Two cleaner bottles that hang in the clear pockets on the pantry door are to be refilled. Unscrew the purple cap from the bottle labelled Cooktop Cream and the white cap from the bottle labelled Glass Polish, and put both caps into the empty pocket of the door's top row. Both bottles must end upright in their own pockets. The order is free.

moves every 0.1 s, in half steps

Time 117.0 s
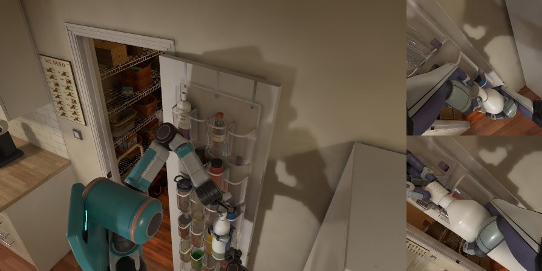C534 R522748442425499567567501575043t516515621i520582623m503565623r488571620l472597601e509777322 L527718436500600500449500414005t515467622i515427623m507467570r493471564l483469556e470659483

L499458503
L500428504502500499500e466460486
L501406515504502496500e453450483
Rr500496499 L501396524506502495500e455464491
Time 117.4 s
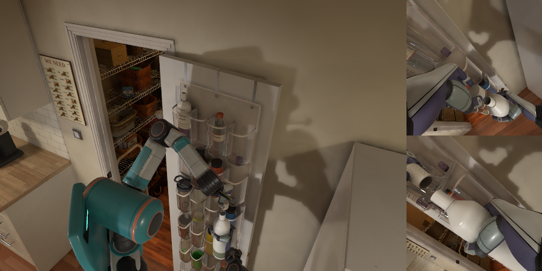C534 R522748442425499567567500575043t514516621i521582623m503565623r488572620l472597601e509777322 L527707437500600501449501414004t516466622i515425623m507467570r493471564l483469556e463652481

R497498499 L502398535508502494500t502481492i502517497e459472494
L505402542511504495500e453466487
L510402542513504494500e458468487
R501500497 L511402539512504492500e469480491
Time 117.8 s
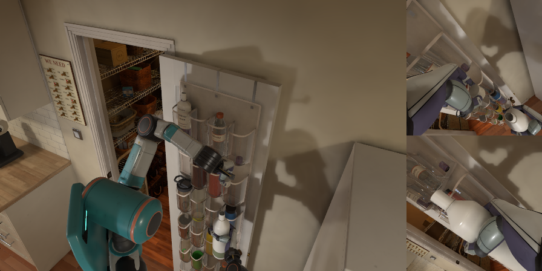C534 R522748442426499567567500574043t514516621i521582623m503565623r488571620l472597601e509777322 L529682447505600508447510416004t516465622i515425623m507467570r493471564l483469556e453646479

Rt502532492 L508402538510502493500e476486492
R497498499 L505402542510502493500t501482493e481486489
L505402542512504492500e483486488
L505404542512504492500e487486487
